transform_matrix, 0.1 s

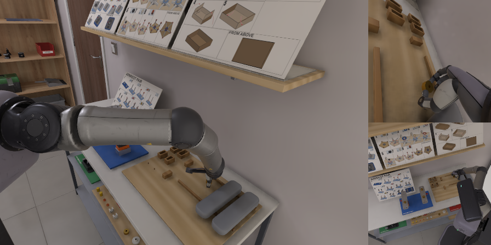R 375 -533 29, 0 0 -100, 99 -13 0, 11, tips 15 22 90, 14 55 92, 5 37 56, -8 34 50. Base. Camera -293 -483 655, 88 9 -47, 13 -99 5
matrix: 0.132 0.991 0.001 0.375 0.991 -0.132 -0.003 -0.533 -0.002 0.001 -1.000 0.029; gripper: 0.011; thumb: 0.015 0.022 0.090; index: 0.014 0.055 0.092; middle: 0.005 0.037 0.056; ring: -0.008 0.034 0.050
base: 0.000 0.000 0.000

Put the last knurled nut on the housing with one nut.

matrix: -0.132 0.991 -0.004 0.395 0.991 0.132 -0.002 -0.483 -0.001 -0.004 -1.000 0.049; gripper: 0.000; thumb: 0.015 0.028 0.088; index: 0.016 0.048 0.089; middle: 0.005 0.037 0.055
